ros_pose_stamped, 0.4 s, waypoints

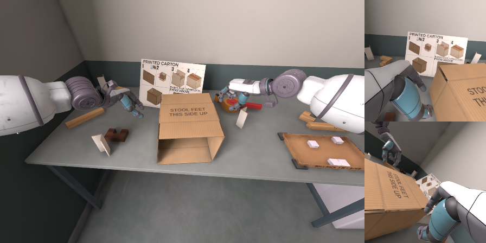R 749 -285 1012, 31 20 -93, 68 64 37, 23, tips 21 28 153, 22 89 155, 9 54 93. L 772 119 988, -1 -57 -82, -100 -2 3, 23, tips 22 -28 153, 22 -88 155, 9 -54 92. Base. Head -7 43. Camera 210 -10 1420, 73 -9 -68, -12 -99 0
right_pose: {position: {x: 0.7491, y: -0.2850, z: 1.0120}, orientation: {x: 0.397, y: 0.898, z: 0.157, w: 0.104}}
right_gripper: {position: 0.0235}
right_thumb: {thumb_x: 0.0209, thumb_y: 0.0275, thumb_z: 0.1531}
right_index: {index_x: 0.0223, index_y: 0.0888, index_z: 0.1552}
right_middle: {middle_x: 0.0087, middle_y: 0.0540, middle_z: 0.0931}
left_pose: {position: {x: 0.7722, y: 0.1186, z: 0.9880}, orientation: {x: 0.683, y: -0.667, z: 0.205, w: 0.219}}
left_gripper: {position: 0.0228}
left_thumb: {thumb_x: 0.0216, thumb_y: -0.0279, thumb_z: 0.1534}
left_index: {index_x: 0.0223, index_y: -0.0883, index_z: 0.1551}
left_middle: {middle_x: 0.0087, middle_y: -0.0538, middle_z: 0.0924}
base: {forward: 0.0000, left: 0.0000, turn_left: 0.000}
head: {pan: -0.120, tilt: 0.746}

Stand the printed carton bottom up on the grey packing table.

right_pose: {position: {x: 0.7436, y: -0.2878, z: 1.0064}, orientation: {x: 0.451, y: 0.868, z: 0.197, w: 0.071}}
right_gripper: {position: 0.0321}
right_thumb: {thumb_x: 0.0209, thumb_y: 0.0209, thumb_z: 0.1531}
right_index: {index_x: 0.0212, index_y: 0.0949, index_z: 0.1545}
right_middle: {middle_x: 0.0087, middle_y: 0.0541, middle_z: 0.0933}
left_pose: {position: {x: 0.7672, y: 0.1132, z: 0.9860}, orientation: {x: 0.672, y: -0.678, z: 0.226, w: 0.196}}
left_gripper: {position: 0.0308}
left_thumb: {thumb_x: 0.0216, thumb_y: -0.0217, thumb_z: 0.1534}
left_index: {index_x: 0.0213, index_y: -0.0945, index_z: 0.1551}
left_middle: {middle_x: 0.0086, middle_y: -0.0539, middle_z: 0.0920}
